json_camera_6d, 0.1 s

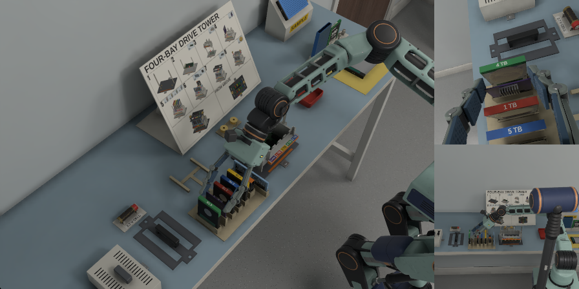R 1 135 1341, -49 85 18, -76 -52 39, 69. Base. Camera 1212, 4 -64 -76
{"arm": {"position": [0.001, 0.135, 1.341], "rotation": [-0.428, -0.056, -0.902, -0.761, -0.517, 0.393], "gripper": 0.069}, "base": [0.000, 0.000, 0.000]}

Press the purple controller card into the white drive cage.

{"arm": {"position": [0.002, 0.122, 1.326], "rotation": [-0.427, -0.055, -0.902, -0.761, -0.516, 0.392], "gripper": 0.059}, "base": [0.000, 0.000, 0.000]}
